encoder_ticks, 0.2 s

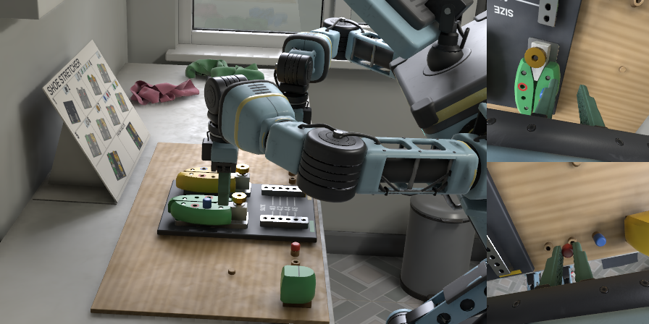R joints 130 51 -95 124 95 -88 73, 428 -209 70, 0 0 -100, 0 -100 0, 16. L joints 130 28 -90 88 -84 94 -120, 564 132 113, 1 0 -100, 0 100 0, 30. Torso joints 324. Base. Camera 484 1466 757, 3 -92 -39, -100 -5 3
3530,2630,970,3459,3125,1042,2876,16,3526,2368,1029,3048,1090,3116,685,30,324,0,0,2048

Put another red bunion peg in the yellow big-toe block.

3551,2541,971,3349,3153,1034,2853,0,3521,2477,1019,3199,1093,3102,725,30,327,0,0,2048
